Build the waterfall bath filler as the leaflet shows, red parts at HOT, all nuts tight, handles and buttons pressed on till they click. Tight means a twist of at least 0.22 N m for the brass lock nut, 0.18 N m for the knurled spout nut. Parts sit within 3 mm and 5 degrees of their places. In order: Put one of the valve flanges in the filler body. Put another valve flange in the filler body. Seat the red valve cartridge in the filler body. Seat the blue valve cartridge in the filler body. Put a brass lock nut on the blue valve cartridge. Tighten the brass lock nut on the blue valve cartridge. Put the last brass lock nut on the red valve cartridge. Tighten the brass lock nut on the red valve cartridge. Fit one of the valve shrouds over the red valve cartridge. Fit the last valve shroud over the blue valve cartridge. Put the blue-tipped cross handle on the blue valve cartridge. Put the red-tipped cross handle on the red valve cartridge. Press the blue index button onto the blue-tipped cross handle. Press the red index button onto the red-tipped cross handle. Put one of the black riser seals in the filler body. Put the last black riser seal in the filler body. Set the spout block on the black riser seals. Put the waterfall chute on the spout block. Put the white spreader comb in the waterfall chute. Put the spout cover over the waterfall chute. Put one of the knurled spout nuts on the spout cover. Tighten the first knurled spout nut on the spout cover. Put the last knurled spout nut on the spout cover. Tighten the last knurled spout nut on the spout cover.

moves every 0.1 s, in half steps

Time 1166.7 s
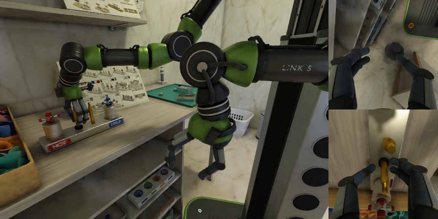C521 R417561385500600500584499446030t500475644i512522646m488522646e513501404 L513567323463593509591538480060t500539645i512462646m488462646e602501304

R522368532500532500500
R534366553500552498500
R552386580500580498500
R566416603500602498500
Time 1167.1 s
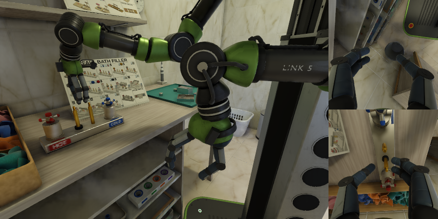C521 R421541392500600499569499428035t500473645i512526646m488525646e513501406 L513567323463593509590538480060t500539645i512462646m488462646e602501304

R577454620500616502500
R581484628497618508500
R586504633494610526500
R592514637491600543500
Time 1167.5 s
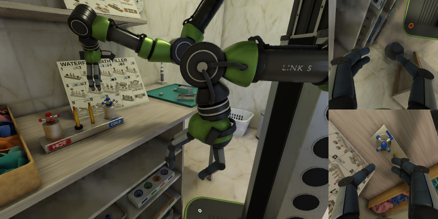C521 R432536411494600498514499401035t500473645i512526646m488525646e518506413 L513567323464593509591537480060t500539645i512462646m488462646e602501304

R598518642488596557500
R598518642483596563500
R596518638475600562500
R591518629469602560500
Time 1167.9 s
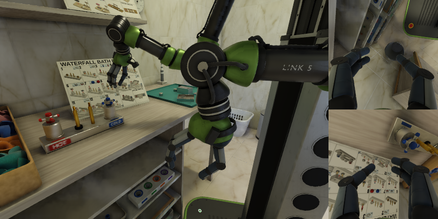C521 R446539434461592500463485408035t500473645i512526646m488525646e540517422 L513567323463593509590538480060t500539645i512462646m488462646e602501304

R583516621462604555500
R576516612458606551500
R570514604452606547500
R567514597449608542500
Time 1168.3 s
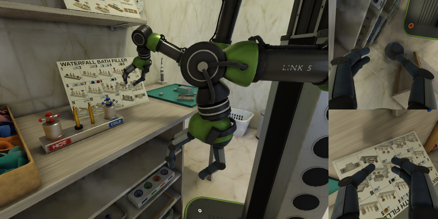C521 R457541453438578510430451449035t500473645i512526646m488525646e558521426 L513567323463593509590538480060t500539645i512462646m488462646e602501304

R563512593447608540500
R560512589445608536500
R558512587443608532500
R556512584442610528500
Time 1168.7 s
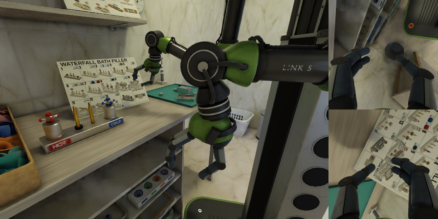C521 R466543468434570526430429512035t500473645i512526646m488525646e566521425 L513567323463593509590538480060t500539645i512462646m488462646e602501304

R556512586440610524500
R556510588438610521500
R557510593439610517500
R559510595439610515500
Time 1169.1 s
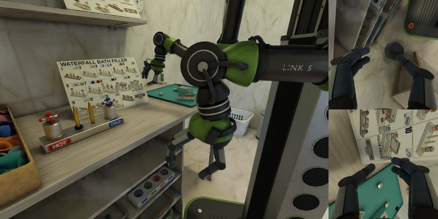C521 R475545483445574539464437569035t500473645i512526646m488525646e565521426 L513567323463593509590538480060t500539645i512462646m488462646e602501304

R561510601437608509500
R564510607435608507500
R570512616436608501500
R573512624434608495500
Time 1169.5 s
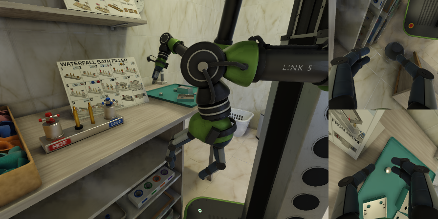C521 R485547500466587537517467593035t500473645i512526646m488525646e560521434 L513567323463593509590538480060t500539645i512462646m488462646e602501304

R578514632435604489500
R582514638435600483500
R584514641439598479500
R584512639445596478500
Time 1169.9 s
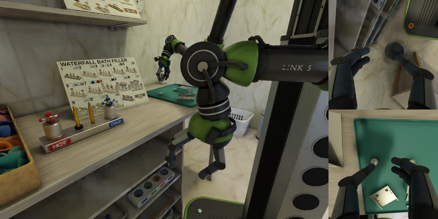C521 R498550522490598515566495575035t500473645i512526646m488525646e553516453 L513567323463593509590538480060t500539645i512462646m488462646e602501304

R582512635461604485500
R581512628479612492500
R581514624492622497500
R581514622500626500500
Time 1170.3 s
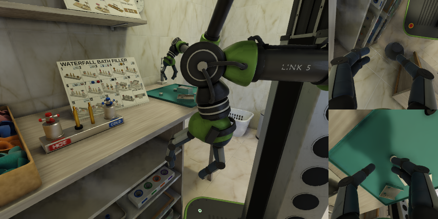C521 R510553544501600499597500525035t500473645i512526646m488525646e554509468 L513567324463593508590538480060t500539645i512462646m488462646e602501304

R581514622504626500500
R579514622504626498500
R575518620504622498500
R572522616504618498500
